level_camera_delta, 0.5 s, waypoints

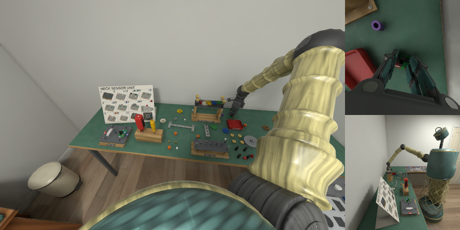R 526 699 739, 1 100 -1, 69 0 73, 30. Base. Head -24 44. Camera 726, -1 70 72, 100 1 0

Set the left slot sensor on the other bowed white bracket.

R499500500500500500470 B500500500
